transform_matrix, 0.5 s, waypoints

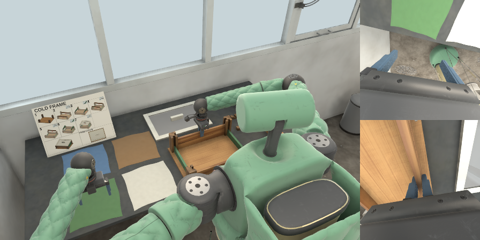R 720 -92 76, 0 -2 -100, 100 0 0, 12. L 395 570 232, 0 0 -100, 0 -100 0, 110. Base. Camera -419 497 1235, 72 -29 -63, -39 -92 -3
right matrix: -0.005 1.000 0.000 0.720 1.000 0.005 -0.019 -0.092 -0.019 0.000 -1.000 0.076; gripper: 0.012
left matrix: 1.000 -0.003 -0.004 0.395 -0.003 -1.000 -0.004 0.570 -0.004 0.004 -1.000 0.232; gripper: 0.110
base: 0.000 0.000 0.000

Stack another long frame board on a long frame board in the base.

right matrix: 0.003 1.000 -0.002 0.719 1.000 -0.003 -0.006 -0.093 -0.006 -0.002 -1.000 0.074; gripper: 0.030
left matrix: 1.000 -0.003 -0.004 0.395 -0.003 -1.000 -0.004 0.569 -0.004 0.004 -1.000 0.233
